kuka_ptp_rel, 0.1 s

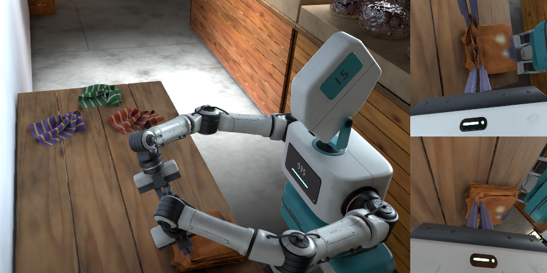R joints 97 15 -84 52 -63 101 -45, 523 -54 888, -30 34 -89, -95 -1 31, 7. L joints 98 20 -87 55 -59 100 -46, 522 81 887, -30 -34 -89, -95 -1 32, 6. Torso joints 203. Base. Camera 818 990 1864, -29 -80 -53, -95 31 6

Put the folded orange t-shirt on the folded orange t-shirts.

R: PTP_REL {A1 -0.56, A2 -0.48, A3 -0.19, A4 -0.89, A5 -0.12, A6 0.01, A7 -0.52}
R: GRIP(6.6)
L: PTP_REL {A1 -0.61, A2 -0.09, A3 -0.11, A4 -0.37, A5 -0.17, A6 -0.22, A7 -0.45}
L: GRIP(6.2)
